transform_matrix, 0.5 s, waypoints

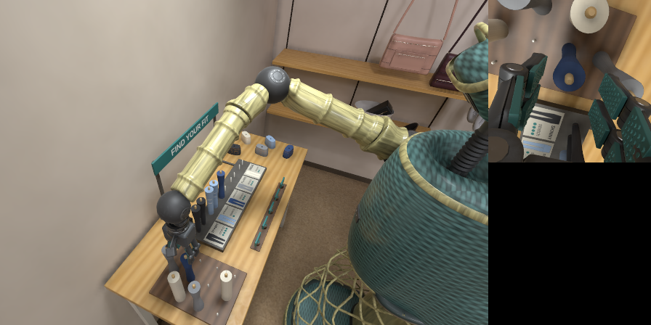R 700 247 203, 1 0 -100, 100 -8 0, 56. Camera 413 579 963, 21 -71 -67, -95 -32 4
matrix: 0.079 0.997 0.005 0.700 0.997 -0.079 0.004 0.247 0.004 0.005 -1.000 0.203; gripper: 0.056

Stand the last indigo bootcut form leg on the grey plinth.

matrix: 0.079 0.997 0.003 0.700 0.997 -0.079 0.004 0.247 0.004 0.003 -1.000 0.156
